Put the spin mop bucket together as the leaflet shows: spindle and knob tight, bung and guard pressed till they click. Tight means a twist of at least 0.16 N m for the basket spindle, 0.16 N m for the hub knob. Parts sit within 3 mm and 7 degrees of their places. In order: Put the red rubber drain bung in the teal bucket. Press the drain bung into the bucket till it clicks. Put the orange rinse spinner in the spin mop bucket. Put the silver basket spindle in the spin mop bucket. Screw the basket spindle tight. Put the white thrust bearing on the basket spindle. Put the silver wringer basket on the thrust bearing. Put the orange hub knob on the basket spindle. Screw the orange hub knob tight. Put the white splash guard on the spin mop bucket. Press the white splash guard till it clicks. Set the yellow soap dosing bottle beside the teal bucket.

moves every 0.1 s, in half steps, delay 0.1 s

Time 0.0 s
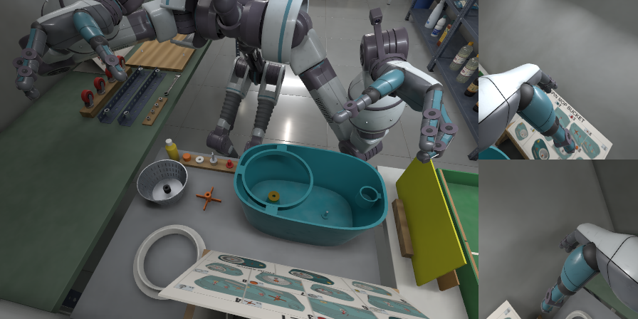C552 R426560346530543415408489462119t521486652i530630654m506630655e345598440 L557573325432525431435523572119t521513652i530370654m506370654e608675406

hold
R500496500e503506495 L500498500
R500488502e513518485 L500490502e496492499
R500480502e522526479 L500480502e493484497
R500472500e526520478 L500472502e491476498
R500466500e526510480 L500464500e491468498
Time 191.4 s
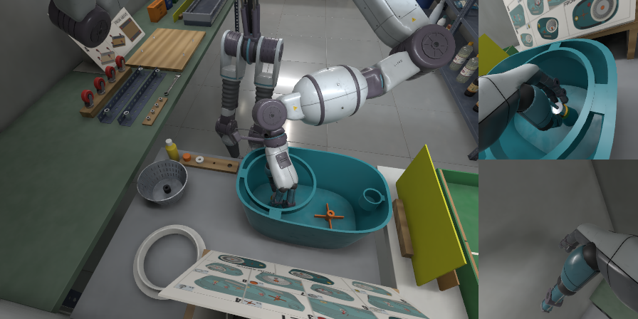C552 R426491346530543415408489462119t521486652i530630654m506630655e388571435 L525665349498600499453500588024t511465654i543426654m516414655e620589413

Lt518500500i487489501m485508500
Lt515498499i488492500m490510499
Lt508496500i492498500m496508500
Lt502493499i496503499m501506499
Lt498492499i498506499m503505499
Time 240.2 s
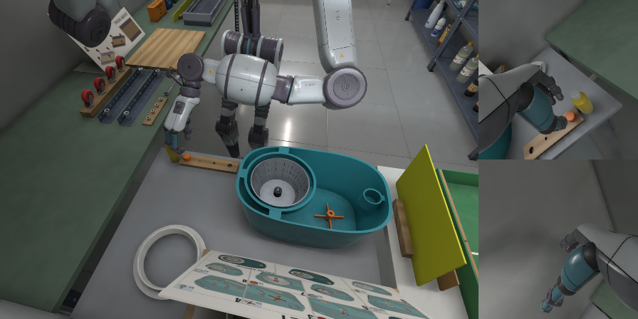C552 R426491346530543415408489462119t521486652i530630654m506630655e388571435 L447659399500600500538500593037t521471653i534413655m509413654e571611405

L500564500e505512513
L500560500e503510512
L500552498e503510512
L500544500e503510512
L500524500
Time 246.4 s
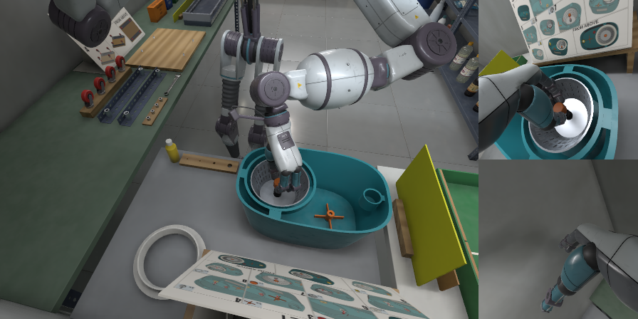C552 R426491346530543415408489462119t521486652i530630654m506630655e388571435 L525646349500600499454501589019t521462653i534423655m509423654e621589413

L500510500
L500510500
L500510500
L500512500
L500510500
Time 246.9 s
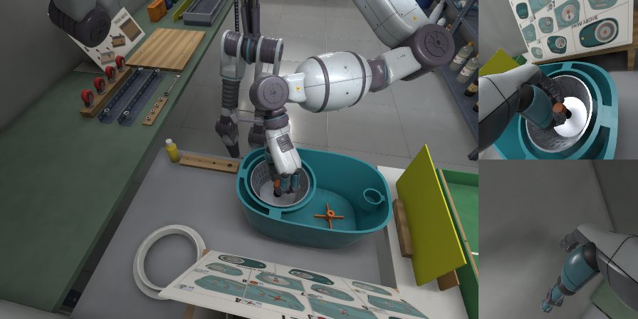C552 R426491346530543415408489462119t521486652i530630654m506630655e388571435 L525649349501600499454501589019t521462653i533422654m509423654e620590413

L500510500
L500510500
L500510500
L500508500
L500500500
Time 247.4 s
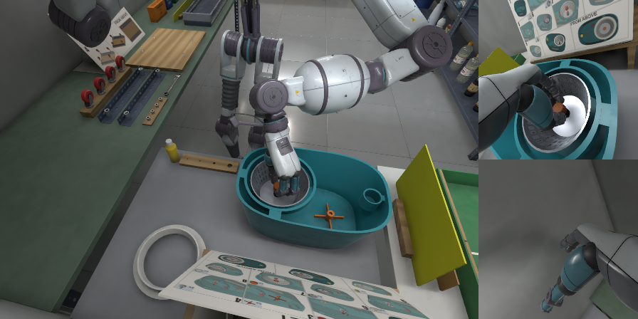C552 R426491346530543415408489462119t521486652i530630654m506630655e388571435 L525651349501600499454501589019t521462653i533423654m509423654e620591414

hold
L500500500
hold
hold
hold
Lt500497499i500501499m499501499
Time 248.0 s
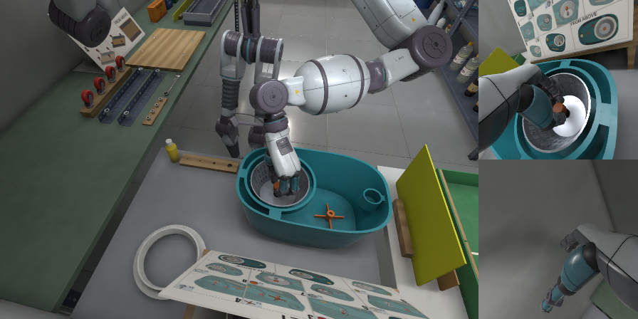C552 R426491346530543415408489462119t521486652i530630654m506630655e388571435 L525651349501600499454501589019t521462653i533422654m509423654e620591414

Lt500504500i502497500m497497500
Lt501505500i502496500
Lt503504500i499495500m496499500
Lt507501500i495496500m495503500
Lt509499500i493496500m495505500
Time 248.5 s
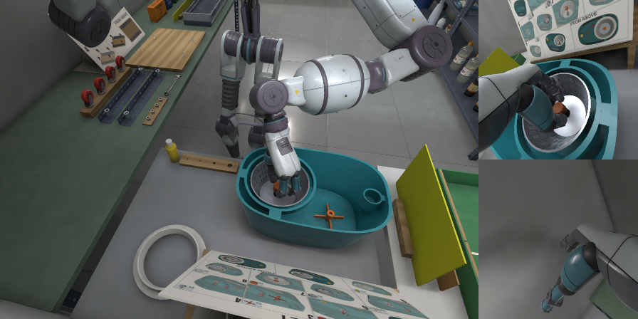C552 R426491346530543415408489462119t521486652i530630654m506630655e388571435 L525651349501600499454501589027t524467653i533417654m504421654e620591414

Lt507497500i494498500m497506500
Lt503495500i496501500m499505500
L500500500502500500500t499492499i498506499m502505499
Lt498490498i499508499m504505499
Lt496493499i500507500m503503500
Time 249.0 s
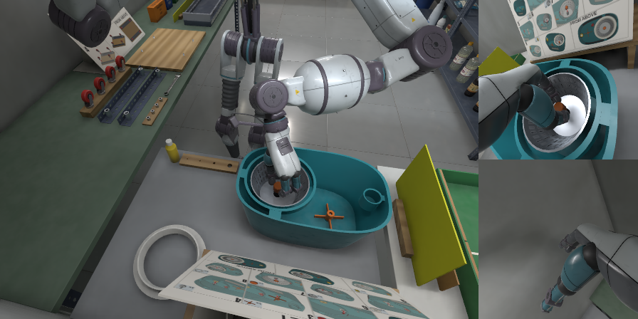C552 R426491346530543415408489462119t521486652i530630654m506630655e388571435 L525651349501600500454501589017t530461653i526418654m502429654e620591414

Lt496494499i501506500m503501500
Lt495495499i503506499m503500499
Lt493494499i504507499m504499499
Lt492494498i505508498m505498498
Lt491493498i505509499m505499499
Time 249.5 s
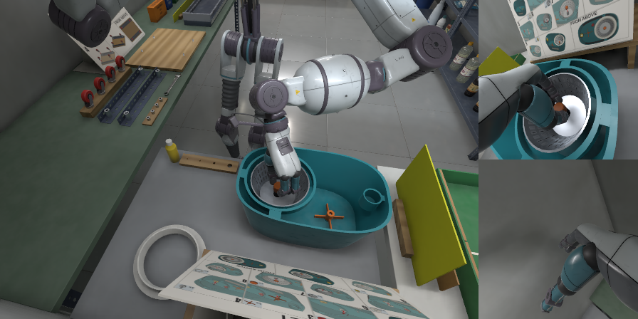C552 R426491346530543415408489462119t521486652i530630654m506630655e388571435 L525651349501600500454501589019t525462654i531421655m508424655e620591414

Lt491492498i505509499m506500499
Lt493491498i504509499m505501499
Lt495491498i502508498
Lt496499499i503502499m502499499
Lt496502500i504499500m501496499
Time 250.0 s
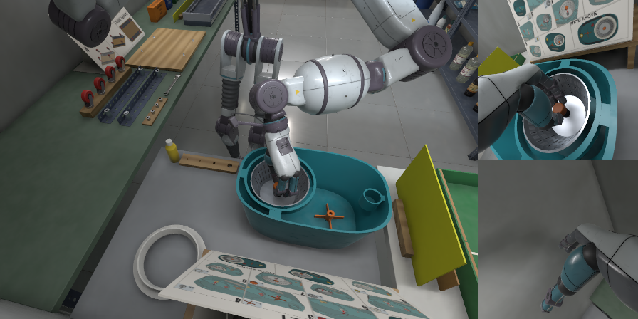C552 R426491346530543415408489462119t521486652i530630654m506630655e388571435 L525651349501600500454501589017t514461653i539427654m515419655e620591414

Lt497504500i504498500m500496499
Lt502504500i500495500m496498500
L500500500t510504500i494492500m490503500
Lt516502500i488490500m486508500
Lt516500500i487492500m489510500
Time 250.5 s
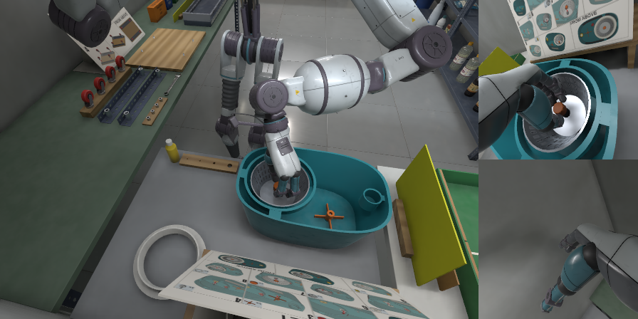C552 R426491346530543415408489462119t521486652i530630654m506630655e388571435 L525651349501600500454501589027t521466653i535419654m506419654e620591414

Lt510497500i491497500m495509500
Lt503493499i495503499m500507499
Lt499490499i498507499m503506499
Lt496492499i500508499m504504499
Lm503502500
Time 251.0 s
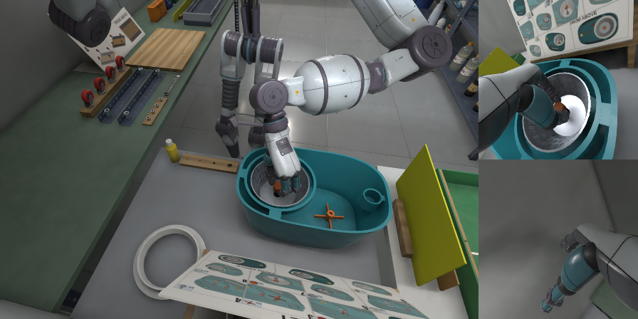C552 R426491346530543415408489462119t521486652i530630654m506630655e388571435 L525651349501600500454501589017t529461653i525418654m503429654e620591414

Lt495495498i502506499m503500499
Lt494494498i504507499m503499499
Lt492494498i505507499m504498499
Lt492493499i506508499m505499499
Lt492492499i505509499m506499499
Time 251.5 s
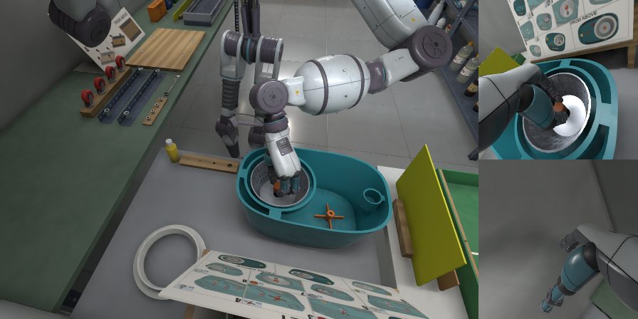C552 R426491346530543415408489462119t521486652i530630654m506630655e388571435 L525651349501600500454501589019t523462653i532421654m508423655e620591414

Lt493491499i504509499m506500499
Lt494491498i502509499
Lt495499499i503504499m503499499
Lt496501499i503501499m502498499
Lt496504499i505499499m500496499
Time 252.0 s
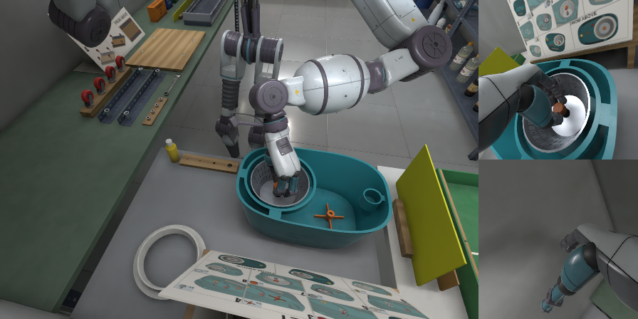C552 R426491346530543415408489462119t521486652i530630654m506630655e388571435 L525651349501600500454501589019t513462653i539427654m516418655e620591414

Lt499504500i502497500m497497500
Lt506504500i497493500m492501500
Lt514502500i490490500m488506500
Lt518500500i486491500m488510500
Lt513498500i489495500m493509500
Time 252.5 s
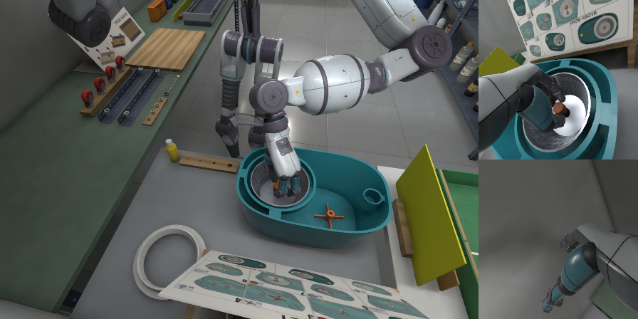C552 R426491346530543415408489462119t521486652i530630654m506630655e388571435 L525651349501600500454501589027t524466653i533417654m503421654e620591414

Lt506495500i493501500m498507500
Lt500491499i497506500m502506499
Lt498490499i499508500m504506499
Lt496493499i500507499m503503499
Lt496494499i502506499m503501500
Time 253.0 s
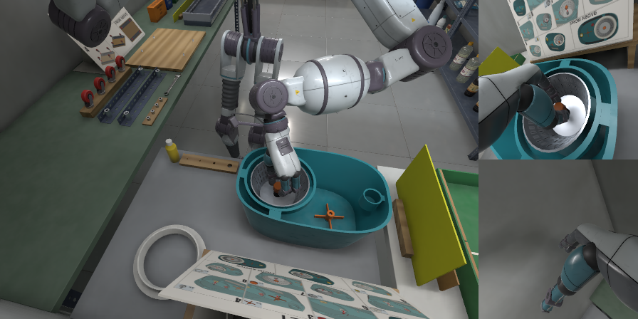C552 R426491346530543415408489462119t521486652i530630654m506630655e388571435 L525651349501600500454501589016t530460653i525419655m503429655e620591414

Lt494495498i503506498m503500499
Lt493494498i505507499m504499499
Lt492494498i506508499m505498498
Lt491493498i506509499m506499498
Lt492492498i504509498m506500498
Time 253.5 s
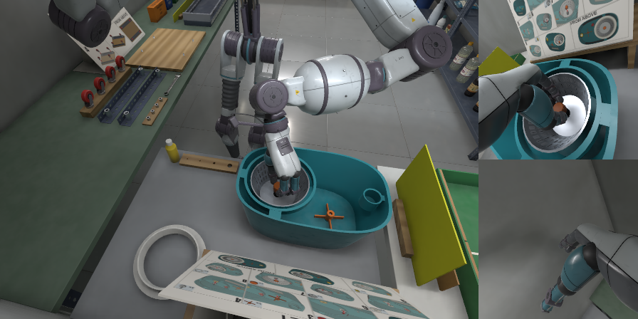C552 R426491346530543415408489462119t521486652i530630654m506630655e388571435 L525651349501600500454501589019t521462653i534422655m510422655e620591414

Lt493491499i503509499m505501499
Li501508499
Lt496500500i503502500m502499500
Lt496503499i504499499m500496499
Lt497504499i504498499m499496499
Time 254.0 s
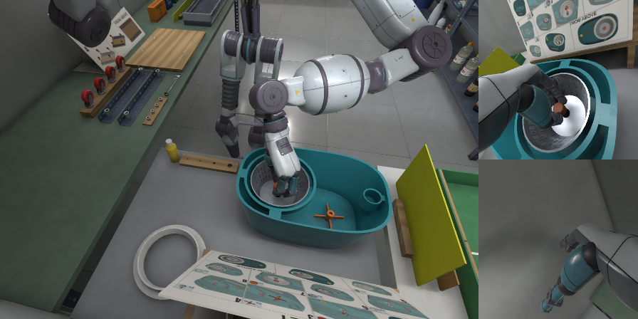C552 R426491346530543415408489462119t521486652i530630654m506630655e388571435 L525651349501600500454501589019t513462653i540427654m516417655e620591414

Lt503504500i499495500m494499500
Lt511504500i493491500m489504500
Lt517501500i487490500m487509500
Lt516499500i487492500m490510500
Lt509496500i492498500m496508500
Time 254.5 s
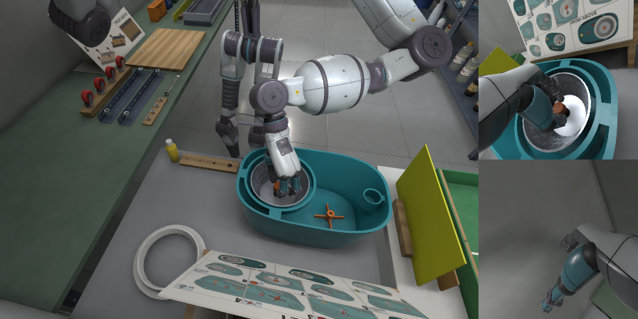C552 R426491346530543415408489462119t521486652i530630654m506630655e388571435 L525651349501600500454501589026t527466653i530416654m502423654e620591414

Lt502492499i496504500m501507499
Lt498490499i499508500m504506499
Lt496493499i500508499m503503499
Lm503501500
Lt495495498i502506498m502500499
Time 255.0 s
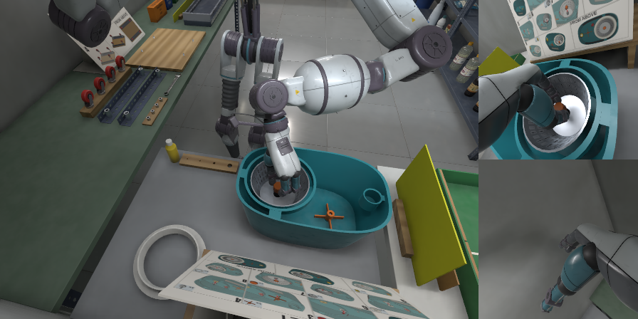C552 R426491346530543415408489462119t521486652i530630654m506630655e388571435 L525651349501600500454501589017t529461653i526419654m504428654e620591414

Lt494494498i504506499m503499499
Lt492494498i505507499m504498499
Lt491493498i506508499m506498499
Lt491492499i505509499m507499499
Lt492492499i504510499m506501499
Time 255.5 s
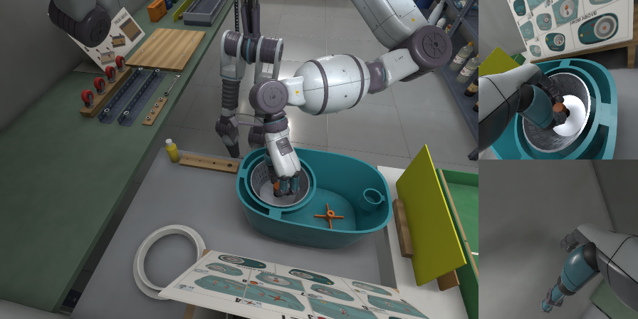C552 R426491346530543415408489462119t521486652i530630654m506630655e388571435 L525651349501600500454501589019t520462653i535423655m511421655e620591414

Lt494491499i502509499m504502499
Lt496499499i503503499m502499499
Lt496502499i504500499m501497499
Lt497504499i504498499m499496499
Lt501504500i501496500m496498500
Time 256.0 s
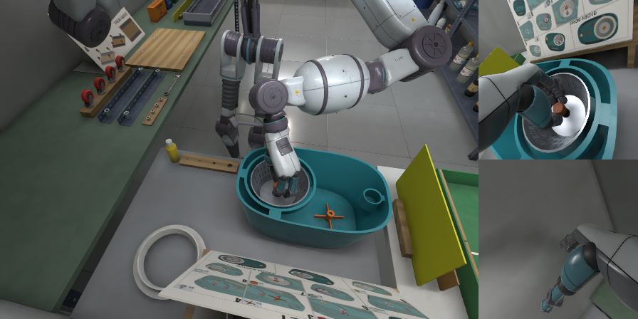C552 R426491346530543415408489462119t521486652i530630654m506630655e388571435 L525651349501600500454501589020t512462653i541427654m516417654e620591414

L500500500t508504500i495492500m491502500
Lt515502500i489490500m487507500
Lt517500500i487492500m489510500
Lt512497500i490496500m494509500
Lt505494499i494502500m499507499
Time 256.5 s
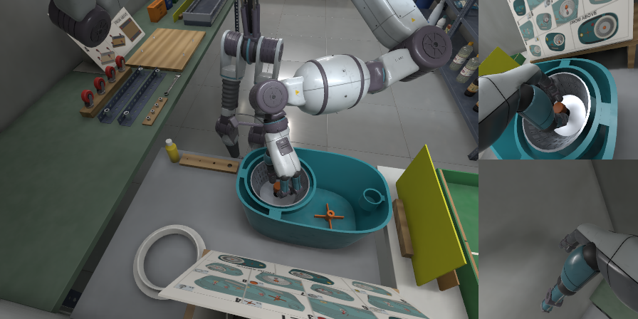C552 R426491346530543415408489462119t521486652i530630654m506630655e388571435 L525651349501600500454501589026t528466653i529416654m501423655e620591414

Lt499491499i498506500m503506499
Lt498490499i499508500m504505499
Lt496494499i500507499m503502499
Lt495495499i502506499m502501500
Lt494495498i504506498m503500499
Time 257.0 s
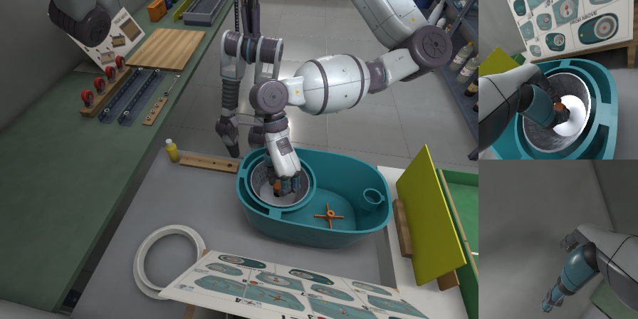C552 R426491346530543415408489462119t521486652i530630654m506630655e388571435 L525651349501600500454501589017t529460653i526419655m504428654e620591414

Lt492495498i505507498m504499499
Lt491494499i505508499m505498499
Lt491493499i505509499m506499499
Lt492491499i504510499m506500499
Lt494491498i503509498m505501498
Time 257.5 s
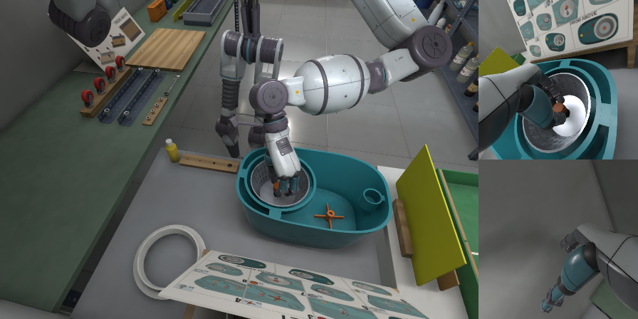C552 R426491346530543415408489462119t521486652i530630654m506630655e388571435 L525651349501600500454501589019t519462654i535423655m511421655e620591414

Lt496491498i501508499
Lt496501499i503502499m502498499
Lt496504500i505499500m500496500
Lt498504500i504497500m498497500
Lt505505500i498493500m493500500
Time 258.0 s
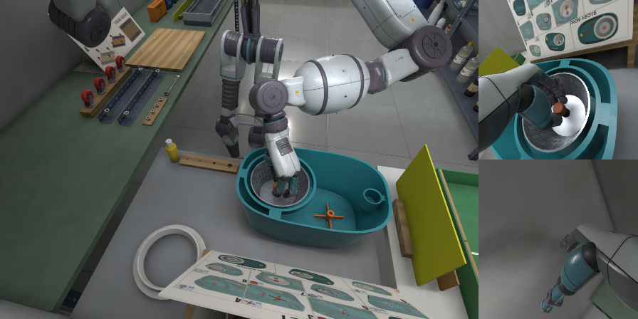C552 R426491346530543415408489462119t521486652i530630654m506630655e388571435 L525651349501600500454501589021t512463653i541427654m516416655e620591414

Lt513503500i491491500m488505500
Lt517501500i486491500m487510500
Lt514498500i488494500m491510500
Lt507495499i493500499m497508499
Lt501492499i497505500m502506499
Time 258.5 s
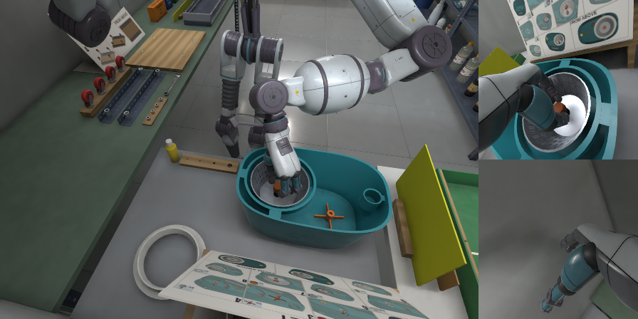C552 R426491346530543415408489462119t521486652i530630654m506630655e388571435 L525651349501600500454501589024t529465653i527416654m500425655e620591414

Lt498490499i499507500m504505499
Lt496493499i500507499
Li501506499m503501500
Lt495495499i503506499m503500499
Lt493495499i504507499m504499499
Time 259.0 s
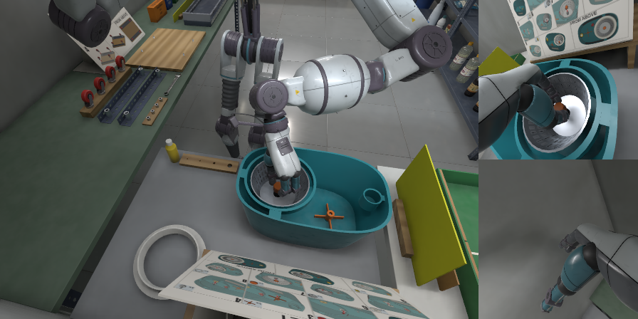C552 R426491346530543415408489462119t521486652i530630654m506630655e388571435 L525651349501600500454501589017t529461653i526419654m504428655e620591414

Lt492494498i505508498m505498498
Lt491493498i505509499m506499499
Lt492492498i505509499m506500499
Lt493491498i504509499m505501499
Lt495491498i502509498
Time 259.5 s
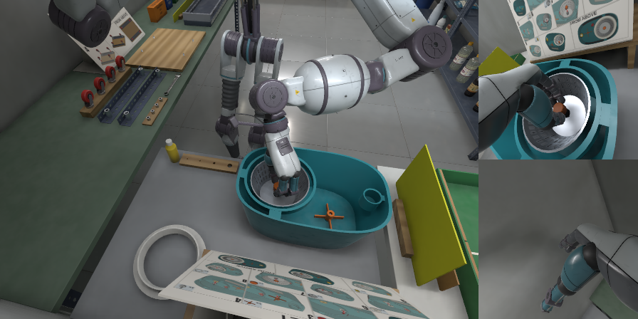C552 R426491346530543415408489462119t521486652i530630654m506630655e388571435 L525651349501600500454501589018t517461653i537425655m514420655e620591414

Lt495499500i503503500m502499500
Lt496503500i504499500m501497499
Lt497504500i504498500m500496499
Lt502504500i500495500m496498500
Lt510504500i494492500m490503500
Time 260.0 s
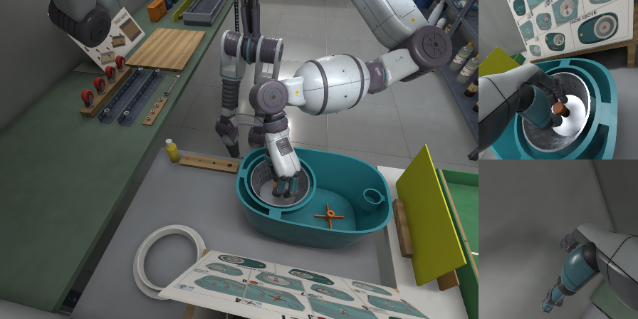C552 R426491346530543415408489462119t521486652i530630654m506630655e388571435 L525651349501600500454501589024t512464653i542425654m515415654e620591414

Lt516502500i488490500m486508500
Lt517500500i487492500m489510500
Lt510497499i491497499m495508499
Lt503493499i495503499m500507499
Lt499490499i498507499m503506499
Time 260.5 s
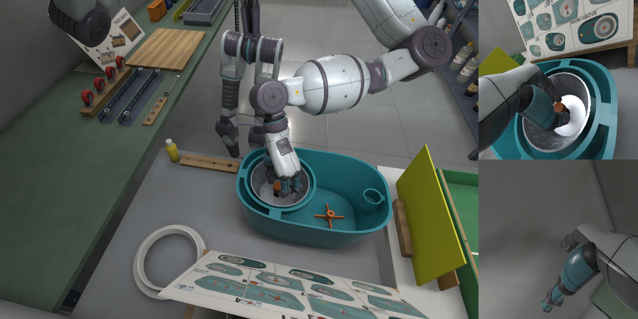C552 R426491346530543415408489462119t521486652i530630654m506630655e388571435 L525651349501600500454501589023t530465653i527416654m501426654e620591414

Lt496491499i499508499m504504499
Lt496494499i501506500m503502500
Lt495495498i502506499m503500499
Lt494494498i504506499m503499499
Lt492494499i505507499m504499499
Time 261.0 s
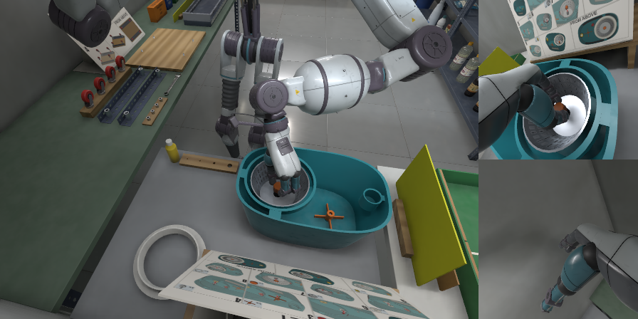C552 R426491346530543415408489462119t521486652i530630654m506630655e388571435 L525651349501600500454501589018t527461653i528420654m505426655e620591414

Lt492493499i505508499m505499499
Lt492492499i505509499m506499499
Lt493491498i504509499m506500499
Lt494491498i503509499
Lt495499499i503504499m503499499
